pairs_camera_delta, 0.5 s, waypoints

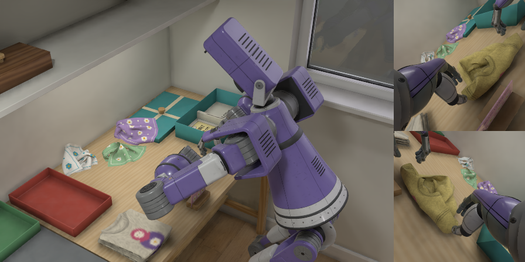R 58 100 2039, 0 83 56, -98 -11 18, 36, tips 15 22 124, 21 72 125, 4 72 125, -12 73 121. L -78 206 1870, 1 83 56, 58 45 -68, 36, tips 15 -21 125, 21 -73 125, 4 -72 126, -13 -73 121. Base. Camera 1281, 0 -83 -55

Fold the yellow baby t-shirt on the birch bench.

R: position x=+6 y=+24 z=+28 rotation rx=-0.5 ry=-0.3 rz=+0.4 thumb thumb_x=+0 thumb_y=+0 thumb_z=+0 index index_x=+0 index_y=+0 index_z=+0 middle middle_x=+0 middle_y=+0 middle_z=+0 | L: position x=+3 y=+37 z=+24 rotation rx=+0.0 ry=-0.3 rz=+0.4 thumb thumb_x=+0 thumb_y=+0 thumb_z=+0 index index_x=+0 index_y=+0 index_z=+1 middle middle_x=+0 middle_y=+1 middle_z=-1 | base forward=+0 left=+0 turn_left=+0.0
